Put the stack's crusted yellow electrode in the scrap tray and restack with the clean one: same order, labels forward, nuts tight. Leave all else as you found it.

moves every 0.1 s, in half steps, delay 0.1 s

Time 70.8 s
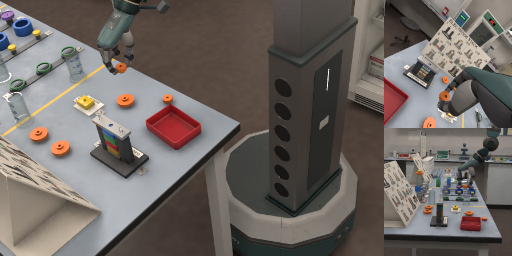C544 R441701521499600500422499437012t515527624i515564625m507545563e475562555

R538538596502512498500
R532558585500512500500
R524580564500510500500
R515598537
R505604516500502500500
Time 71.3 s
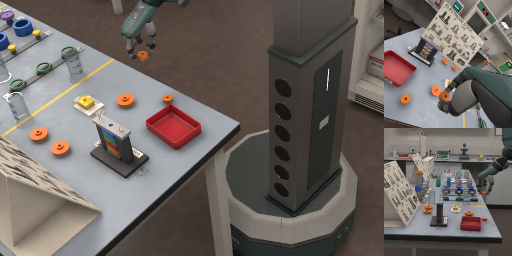C544 R450715542500600500416500445012t515527624i515564625m507545563e467578558

R501600508
R500580504
R500560502500500500500
R500538500
R500524500
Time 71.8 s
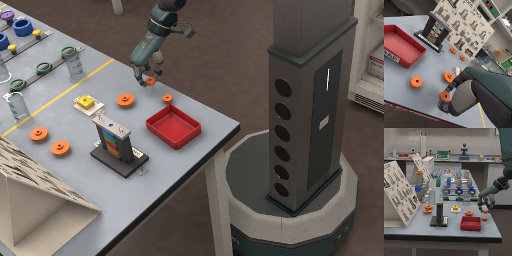C544 R450737543500600500416500446012t515527624i515564625m507545563e466597558

R500510500
hold
hold
R500500500t500507499i501493499
Rt500502500i500498500
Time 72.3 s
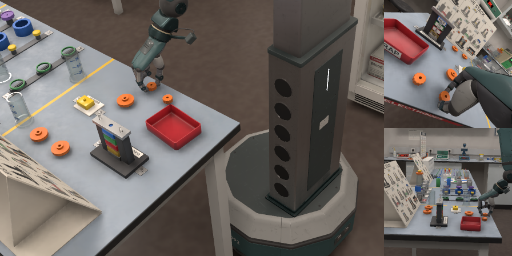C544 R450739543500600500416500446012t515527624i515564625m507545563e466599558

Rt500499500i500501500
Rt500497500i500503500
Rt500495500i500506500m500500501
Rt500494500i500507500m500501503
Rt500497500i500506500m500498507
Rm500498508
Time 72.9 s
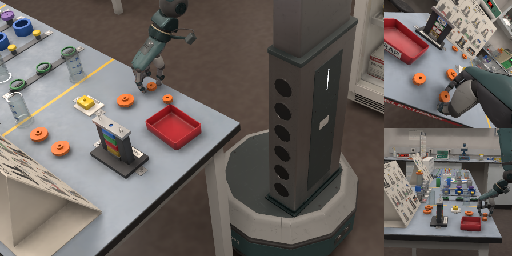C544 R450739543500600500416500446022t515521624i515571626m507545565e466599558

R500496500m500499507
R500480500
R500460500
R499436494i500499500
R495418484500496500500m500500501
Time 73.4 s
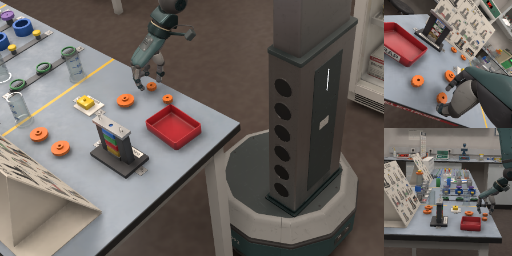C544 R450734543500600500416500446023t515521624i515573626m507544573e466591558

R491412463500492500500
R487420443500490500500
R481434424500488498500
R478450414500488498500
R476462407500486500500
